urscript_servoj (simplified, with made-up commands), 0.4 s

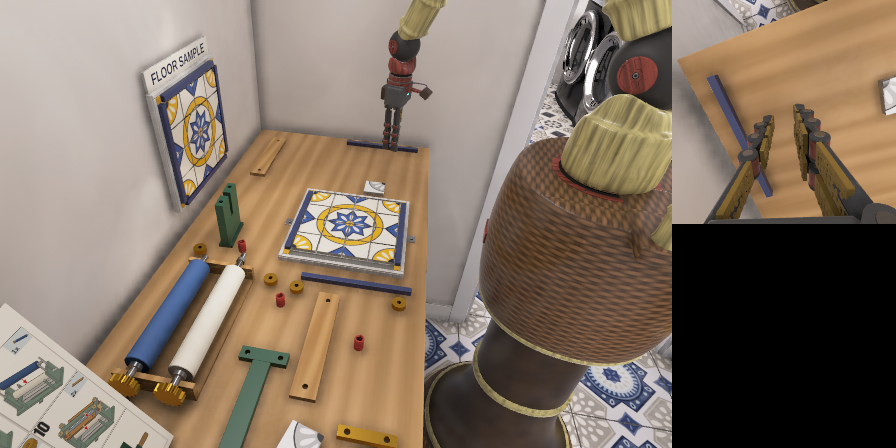R joints 37 34 32 85 1 29 -31, 501 -351 67, -1 1 -100, 12 99 1, 24. Torso joints 369. Base. Camera 283 793 646, 25 -75 -62, -94 -34 3
servoj([0.6442, 0.5935, 0.5596, 1.4787, 0.0110, 0.5146, -0.5349])
rq_move(208)
set_torso([0.369])
set_base([0.000, 0.000, 0.0000])

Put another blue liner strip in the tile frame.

servoj([0.7084, 0.7493, 0.4911, 1.2948, -0.0022, 0.6091, -0.8603])
set_base([0.000, 0.000, 0.0001])
